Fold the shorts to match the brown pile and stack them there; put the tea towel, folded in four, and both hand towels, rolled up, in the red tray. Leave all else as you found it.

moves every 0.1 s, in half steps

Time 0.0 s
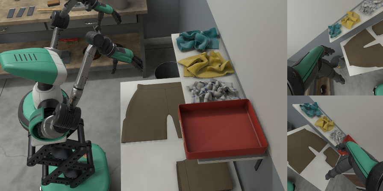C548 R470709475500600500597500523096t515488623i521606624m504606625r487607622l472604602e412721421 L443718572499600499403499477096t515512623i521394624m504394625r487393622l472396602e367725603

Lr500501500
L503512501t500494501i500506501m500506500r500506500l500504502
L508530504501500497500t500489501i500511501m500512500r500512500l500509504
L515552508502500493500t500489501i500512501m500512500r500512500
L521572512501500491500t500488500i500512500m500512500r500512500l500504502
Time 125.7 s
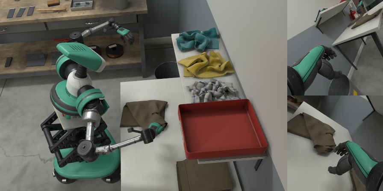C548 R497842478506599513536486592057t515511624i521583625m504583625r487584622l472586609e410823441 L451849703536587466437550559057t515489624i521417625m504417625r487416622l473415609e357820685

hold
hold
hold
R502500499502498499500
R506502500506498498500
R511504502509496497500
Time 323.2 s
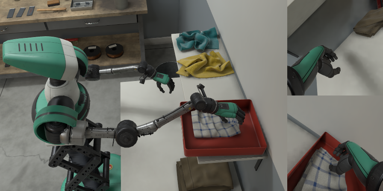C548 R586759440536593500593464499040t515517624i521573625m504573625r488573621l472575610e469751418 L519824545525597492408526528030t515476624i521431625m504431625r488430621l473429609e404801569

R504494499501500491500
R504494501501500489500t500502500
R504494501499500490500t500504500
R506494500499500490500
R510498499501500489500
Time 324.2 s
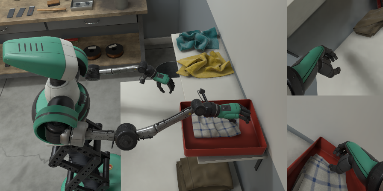C548 R595757439557582500582443499038t515520624i521573625m504573625r488574622l473575609e468755417 L519824545525597492408526528030t515476624i521431625m504431625r488430621l473429609e404801569

R508486499499500490500
R500468500500500494500
R491452499
R481442500499500504500
R470444500499500511500
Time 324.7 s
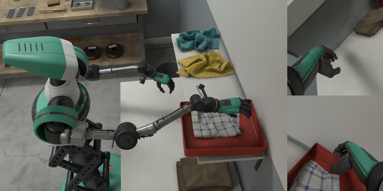C548 R593746439558581500581442499038t515520624i521573625m504573625r488574622l473575609e469753416 L519824545525597492408526528030t515476624i521431625m504431625r488430621l473429609e404801569

R454442503500500513500
R444446504500500513500
R446456503499500511500
R456466502501500508500
R475482500500500506500
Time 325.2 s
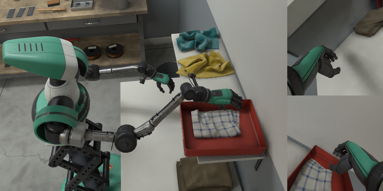C548 R580735439551586500586449499038t515520624i521573625m504573625r488574622l473575609e468753413 L519824545525597492408526528030t515476624i521431625m504431625r488430621l473429609e404801569

hold
hold
hold
R486500503501500504500e499496484
R468500505501500508500
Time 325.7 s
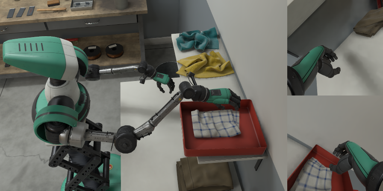C548 R577735440548587500587452499038t515520624i521573625m504573625r488574622l473575609e468752411 L520824545525597492408526528030t515476624i521431625m504431625r488430621l473429609e404801569

R451502506500500513500
R440504510501500516500
R434504510500500519500
R432504510501500521500
R431504509501500521500e497502486
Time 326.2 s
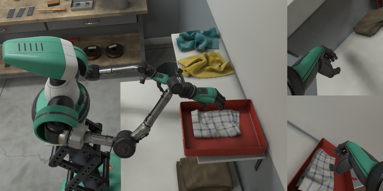C548 R562736442536593500593464499038t515520624i521573625m504573625r488574622l473575609e467756408 L519825545525597492408526528030t515476624i521431625m504431625r488430621l473429609e404801569

R435504507501500521500e497498484
R447504505501500516500e499498490
R462502506500500513500
R480502505
R492498503
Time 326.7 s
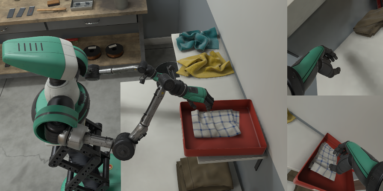C548 R549737443525597500597475499038t515520624i521573625m504573625r488574622l473575609e467756406 L519824545525597492408526528030t515476624i521431625m504431625r488430621l473429609e404800569

R498500501501500502500
hold
hold
B498504500
B495511501
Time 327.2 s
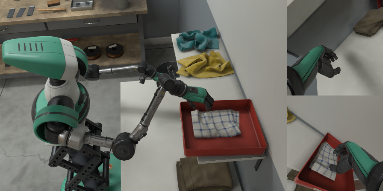C548 R549738443524597500597476499038t515520624i521573625m504573625r488574622l473575609e466756406 L519824545524597493408525528030t515476624i521431625m504431625r488430621l473429609e404800570

B492518501
B488525501
B485531501
R496496506 B483536502
B481539502
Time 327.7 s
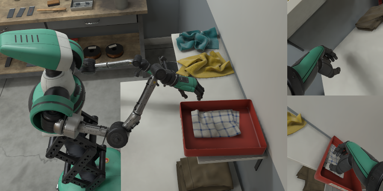C548 R540737461524597500597476500038t515520624i521573625m504573625r488574622l473575609e459756421 L510824562525597493407526528030t515476624i521431625m504431625r488430621l473429609e396800584

B480542502
B480543502
B480542502
B481540502
B482537502
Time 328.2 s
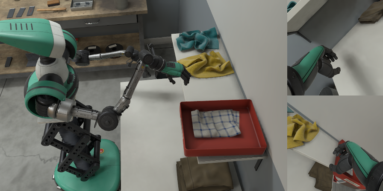C548 R529737484524597500597476501038t515520624i521573625m504573625r488574622l473575609e448756443 L497824585525597493407526527030t515476624i521431625m504431625r488430621l473429609e383800605

B484532501
B488526501
B491520501
B494513501
hold
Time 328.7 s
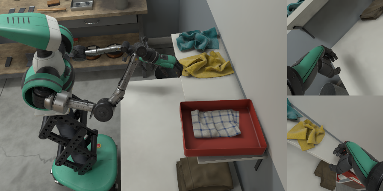C548 R523737495524597500597476501038t515520624i521573625m504573625r488574622l473575609e441756456 L491825596525597493407526527030t515476624i521431625m504431625r488430621l473429609e376800618

hold
hold
hold
hold
hold
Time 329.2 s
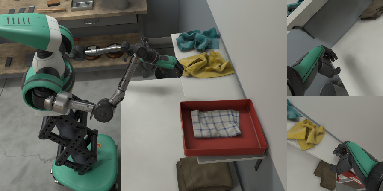C548 R523737494524597500597476501038t515520624i521573625m504573625r488574622l473575609e441756456 L491824595525597493407526527030t515476624i521431625m504431625r488430621l473429609e376800618

hold
hold
hold
hold
hold
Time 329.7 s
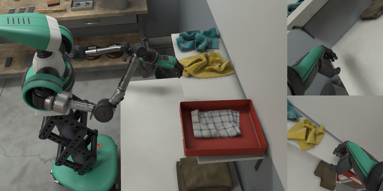C548 R523737494524597500597476501038t515520624i521573625m504573625r488574622l473575609e441756456 L492824595525597493407526527030t515476624i521431625m504431625r488430621l473429609e376800618

L501496497499502498500
L504488488499506496500
L509476476497510492500e508494506
L514464466496516489500e512490511
L517454456495520485500e517486513
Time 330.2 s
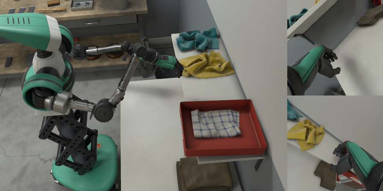C548 R523737494524597500597476501038t515520624i521573625m504573625r488574622l473575609e441756456 L494819589530595488412532535030t515476624i521431625m504431625r488430621l473429609e378799619

L518444447494524481500e520484514
L517432437492528475500e522482516
L513422432489530474500e525478519
L510414429488532472500e528474520
L505406429487532468500e529468522
